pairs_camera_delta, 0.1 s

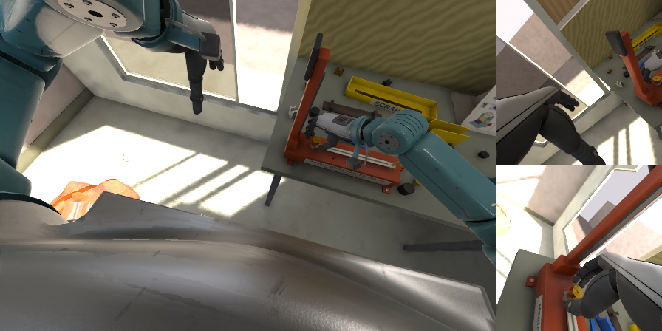R 207 -77 567, -8 32 94, -57 -79 22, 32, tips 15 23 124, 24 70 125, 7 70 125. L -77 -155 355, 0 43 90, -24 88 -42, 96, tips 15 12 123, 21 -106 124, 4 -106 125. Base. Camera 1360, 0 -43 -90

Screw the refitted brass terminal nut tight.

R: position x=+1 y=-2 z=+0 rotation rx=+0.5 ry=-10.4 rz=-19.4 grip=-1 thumb thumb_x=+0 thumb_y=+0 thumb_z=+0 index index_x=+0 index_y=+0 index_z=+0 middle middle_x=+0 middle_y=+0 middle_z=+0 | L: position x=+0 y=+0 z=+0 | base forward=+0 left=+0 turn_left=+0.0
